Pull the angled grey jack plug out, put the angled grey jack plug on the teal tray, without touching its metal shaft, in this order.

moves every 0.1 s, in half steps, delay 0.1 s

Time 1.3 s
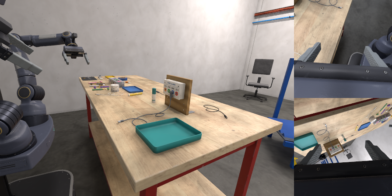C516 R416507361536560571438458567110e326491351 L393516482549566442424499435110e289488500

hold
B502497506
B508491521
B514484538
B518479548
B518479549
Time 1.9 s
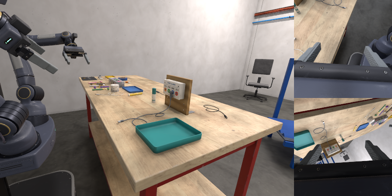C516 R431507369527560575431458559110e341491349 L394516485555566449433499426110e289488492

B515484539
B508491522
hold
hold
hold
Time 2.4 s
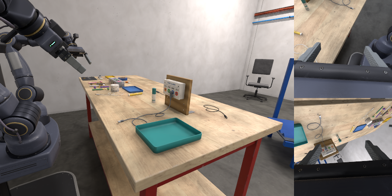C516 R438507373523560577428458555110e352491348 L395516487558566452437499422110e289488487

hold
R509504509497492494500 L500500500
R520508520489482487500
R537514531482470478500
R549518540478460470500
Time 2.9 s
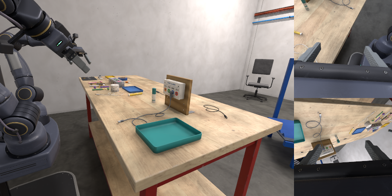C516 R442508377519564575418469548110e357490347 L395516487558566452437499422110e289488487

R554520547477454466500
R556520549475452464500
R558520547475454464500
R558522547475454464500
R558522545475452464500
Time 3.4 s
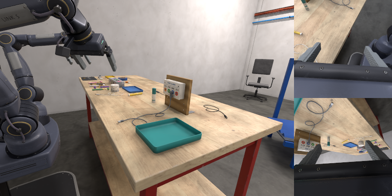C516 R458514390511576565401507508110e375486350 L395516487558566452437499422110e289488487

R558520545475452464500
R558520545473454464500
R558520545475454464500
R560520547475452464500
R562520547473452462460
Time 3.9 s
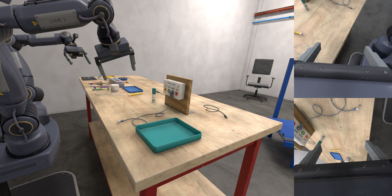C516 R477521404513587548419537455110e392484360 L395516488558566452437499422110e289488487

R562520547473452462460
R562520545475452464460
R564520546475452464500
R564518548475452464460
R562516547475452462460
